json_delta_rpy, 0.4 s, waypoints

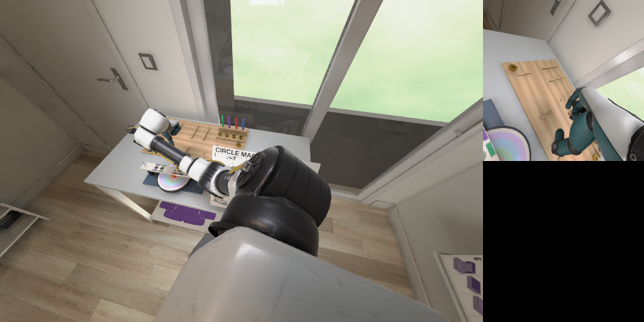R 546 -456 980, -6 -5 -100, 61 -79 0, 27, tips 16 17 108, 16 76 108, 6 43 74, -10 40 66, -21 40 59. Base. Head -67 53. Camera 21 -73 1549, 23 -55 -80, -92 -39 0

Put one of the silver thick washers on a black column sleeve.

{"arm": {"position": {"x": -8.4, "y": -139.6, "z": -15.7}, "rotation": {"roll": 1.1, "pitch": -1.8, "yaw": 26.5}, "grip": 0.27, "thumb": {"thumb_x": 0.0, "thumb_y": 1.8, "thumb_z": -1.2}, "index": {"index_x": 0.0, "index_y": -1.4, "index_z": -0.7}, "middle": {"middle_x": 0.0, "middle_y": 1.0, "middle_z": 0.0}, "ring": {"ring_x": 0.1, "ring_y": -0.2, "ring_z": 0.0}, "little": {"little_x": -0.4, "little_y": 0.0, "little_z": -0.7}}, "base": {"forward": 0.0, "left": -0.1, "turn_left": 0.0}, "head": {"pan": 0.1, "tilt": 0.0}}
